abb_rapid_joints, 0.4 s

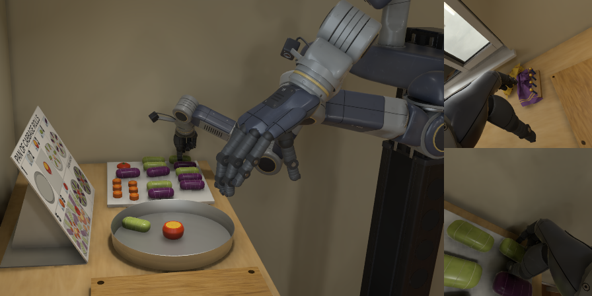R joints 73 35 -34 82 -16 -98 66, 312 -634 30, 0 0 -100, -37 -93 0, 25, tips 15 19 124, 15 75 126, 6 43 75, -10 41 66, -21 39 60. L joints -7 105 62 66 -60 -101 -51, 580 379 387, 0 0 -100, -100 0 0, 96, tips 15 12 123, 21 -106 124, 4 -106 125, -13 -107 122, -28 -104 102. Torso joints 550. Base. Camera 945 1009 675, -41 -85 -32, -91 42 5
T_ROB_R: MoveAbsJ [73.4,34.6,-34.2,82.4,-15.8,-97.8,65.8], vmax, fine, tool0;
T_ROB_R: g_MoveTo 25.4;
T_ROB_R: Set_thumb [15.2,18.8,124.5];
T_ROB_R: Set_index [15.4,75.1,125.5];
T_ROB_R: Set_middle [6.4,43.3,74.5];
T_ROB_R: Set_ring [-9.9,40.6,66.0];
T_ROB_R: Set_little [-21.5,38.6,59.8];
T_ROB_L: MoveAbsJ [-7.1,104.9,61.6,66.1,-60.0,-101.0,-51.1], vmax, fine, tool0;
T_ROB_L: g_MoveTo 96.0;
T_ROB_L: Set_thumb [15.1,12.0,123.1];
T_ROB_L: Set_index [21.1,-105.7,124.2];
T_ROB_L: Set_middle [4.0,-106.2,125.3];
T_ROB_L: Set_ring [-12.5,-106.9,121.5];
T_ROB_L: Set_little [-28.1,-104.4,102.2];
Set_torso [550.3];
Set_base [0.0,0.0,0.0];

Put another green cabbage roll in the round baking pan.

T_ROB_R: MoveAbsJ [73.5,34.5,-34.2,82.4,-15.9,-97.7,65.9], vmax, fine, tool0;
T_ROB_R: g_MoveTo 18.1;
T_ROB_R: Set_thumb [15.2,23.8,124.4];
T_ROB_R: Set_index [15.4,70.1,125.5];
T_ROB_R: Set_middle [6.4,43.3,74.6];
T_ROB_R: Set_little [-21.2,38.6,59.8];
